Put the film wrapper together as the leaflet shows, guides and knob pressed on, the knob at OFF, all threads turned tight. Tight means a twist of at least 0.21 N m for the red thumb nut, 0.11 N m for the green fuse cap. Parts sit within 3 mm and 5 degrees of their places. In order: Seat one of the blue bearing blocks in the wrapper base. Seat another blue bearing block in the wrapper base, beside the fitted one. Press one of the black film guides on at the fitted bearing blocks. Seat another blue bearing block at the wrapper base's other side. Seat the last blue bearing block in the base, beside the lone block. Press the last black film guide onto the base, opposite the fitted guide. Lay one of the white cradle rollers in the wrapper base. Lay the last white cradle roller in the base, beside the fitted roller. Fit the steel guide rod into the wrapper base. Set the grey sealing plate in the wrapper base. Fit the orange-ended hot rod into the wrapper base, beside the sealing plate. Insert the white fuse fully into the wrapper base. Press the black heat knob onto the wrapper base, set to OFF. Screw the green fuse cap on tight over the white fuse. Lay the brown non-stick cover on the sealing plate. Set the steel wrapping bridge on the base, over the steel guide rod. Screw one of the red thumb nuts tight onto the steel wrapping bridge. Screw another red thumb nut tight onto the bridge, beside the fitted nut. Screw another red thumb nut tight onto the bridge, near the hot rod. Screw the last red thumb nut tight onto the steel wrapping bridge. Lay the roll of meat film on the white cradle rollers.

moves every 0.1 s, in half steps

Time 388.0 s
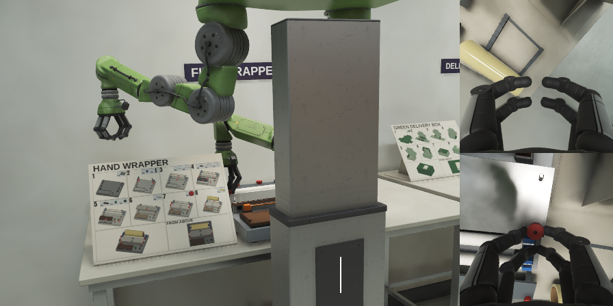C509 R495588590500600499406499466020t518481646i518517646m482505645r482496645e564540560 L396538591500600500440500420014t518515631i518485631m482485630r482515631e456497547

R518502502502604501500
R519502500502606501500
R518502496500606500500
R517502493500602500500
R515502494502584501500
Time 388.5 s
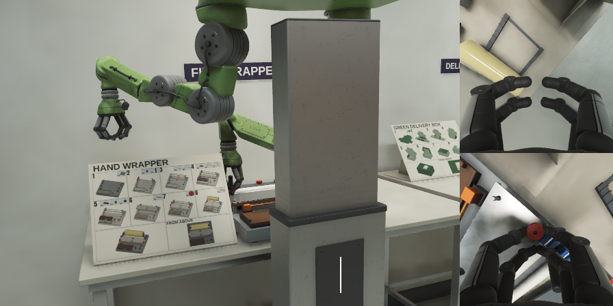C509 R498588590499600499413500549020t518481646i518517646m482505645r482496645e568544559 L396538591500600500440500420014t518515631i518485631m482485630r482515631e456497547

R511502493502560501500
R508502496500532500500t501522491
R504502499500512500500
hold
hold
